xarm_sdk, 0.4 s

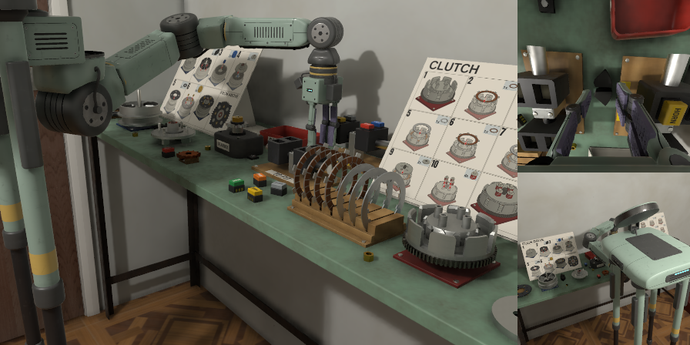R 740 -174 65, 0 0 -100, 100 5 0, 41. Base. Camera -61 -1011 356, 57 76 -31, 81 -59 1
arm.set_servo_cartesian([740.5, -173.7, 64.6, 180.0, -0.2, 93.1])
arm.set_gripper_position(293)
base.move(0.0, 0.0, 0.0)

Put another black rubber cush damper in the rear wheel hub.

arm.set_servo_cartesian([740.6, -173.7, 35.3, 179.9, -0.2, 93.5])
base.move(-0.1, -0.1, 0.0)
